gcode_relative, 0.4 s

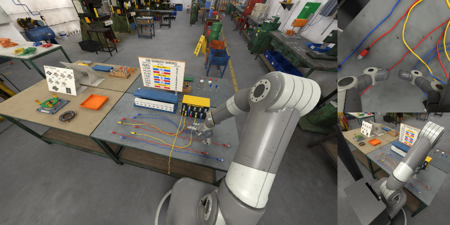R 516 64 93, 5 6 -100, 66 74 8, 18, tips 0 -21 157, 30 124 157, 0 19 160, -30 125 157. Base. Camera 16 179 890, 64 19 -74, 29 -96 0

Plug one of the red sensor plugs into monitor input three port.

G91 G1 X-52.4 Y-38.9 Z-18.4 A-2.7 B2.3 C-12.3 S17.8
